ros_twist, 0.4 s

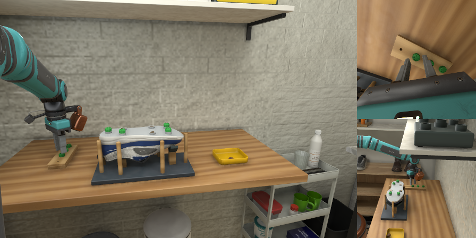R 675 254 52, 0 0 -100, 56 83 0, 32. Camera -71 -269 398, 96 8 -27, 9 -100 1

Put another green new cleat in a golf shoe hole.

twist: {linear: {x: -0.001, y: 0.002, z: -0.030}, angular: {x: 0.00, y: 0.00, z: 0.00}}
gripper: {position: 0.032}
